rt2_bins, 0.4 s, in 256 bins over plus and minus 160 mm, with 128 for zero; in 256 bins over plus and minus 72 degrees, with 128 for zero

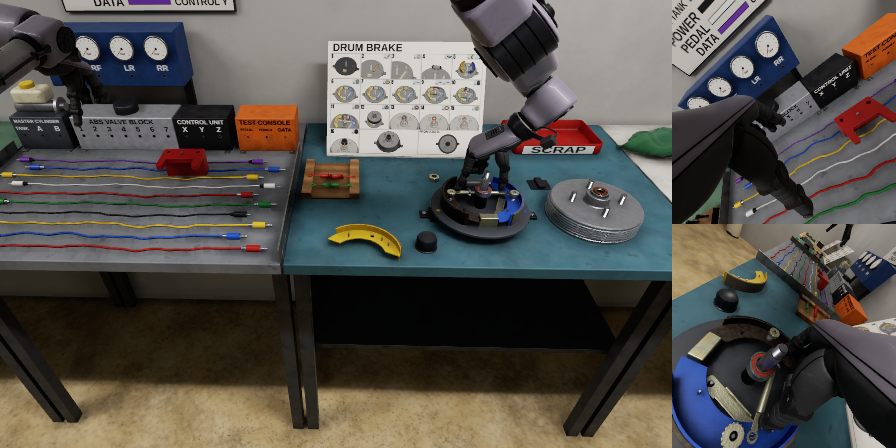R 263 -535 68, 1 1 -100, 12 99 1, 57, tips 15 -3 125, 25 94 128, 5 43 75, -11 40 66, -27 37 60. L 335 328 220, 0 0 -100, -100 0 0, 96, tips 15 12 123, 26 -105 124, 5 -106 125, -16 -106 122, -40 -102 103. Base. Camera -588 -223 635, 78 1 -63, 1 -100 -1

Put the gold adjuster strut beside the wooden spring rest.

0 128 128 124 128 129 128 148 128 134 129 128 124 129 128 128 125 128 128 126 128 128 126 128 128 128 128 128 128 0 128 128 128 128 128 128 128 128 128 128 128 128 128 128 128 128 128 128
